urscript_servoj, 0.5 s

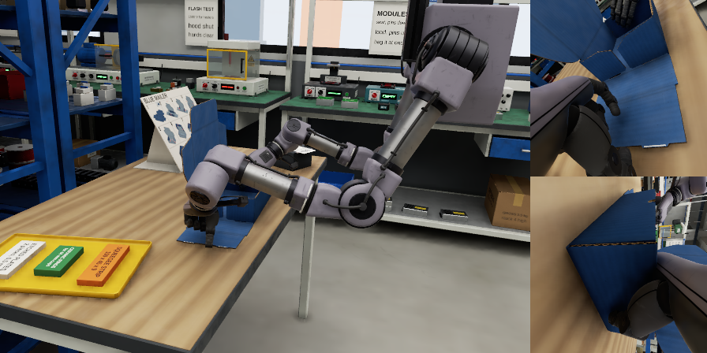R joints 8 -5 102 37 -68 -104, 566 -136 29, 72 1 -69, 4 100 6, 3, tips 13 38 123, 21 56 124, 5 57 125, -12 59 121, -32 64 109. L joints 22 14 85 52 -87 -61, 549 253 12, 4 -9 -99, -43 90 -10, 28, tips 16 -17 108, 24 -76 110, 5 -43 75, -11 -40 66, -27 -38 59. Torso joints 444. Base. Camera 215 1202 498, 19 -93 -30, -98 -21 4
servoj([0.1366, -0.0869, 1.7820, 0.6407, -1.1861, -1.8224]) # right
rq_move(247) # right
set_thumb([0.013, 0.038, 0.123]) # right
set_index([0.021, 0.056, 0.124]) # right
set_middle([0.005, 0.057, 0.125]) # right
set_ring([-0.012, 0.059, 0.121]) # right
set_little([-0.032, 0.064, 0.109]) # right
servoj([0.3863, 0.2491, 1.4804, 0.9117, -1.5215, -1.0626]) # left
rq_move(181) # left
set_thumb([0.016, -0.017, 0.108]) # left
set_index([0.024, -0.076, 0.110]) # left
set_middle([0.005, -0.043, 0.075]) # left
set_ring([-0.011, -0.040, 0.066]) # left
set_little([-0.027, -0.038, 0.059]) # left
set_torso([0.444])
set_base([0.000, 0.000, 0.0000])

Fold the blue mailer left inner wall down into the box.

servoj([0.1197, -0.0776, 1.7593, 0.6670, -1.1484, -1.8693]) # right
rq_move(255) # right
set_thumb([0.021, 0.077, 0.100]) # right
set_index([0.019, 0.035, 0.115]) # right
set_middle([0.005, 0.044, 0.119]) # right
set_ring([-0.011, 0.054, 0.119]) # right
servoj([0.3794, 0.2356, 1.4547, 0.9000, -1.4994, -1.0873]) # left
set_index([0.024, -0.077, 0.110]) # left
set_middle([0.005, -0.044, 0.075]) # left
set_ring([-0.011, -0.040, 0.067]) # left
set_little([-0.027, -0.037, 0.059]) # left
set_torso([0.443])
set_base([0.000, 0.000, 0.0005])
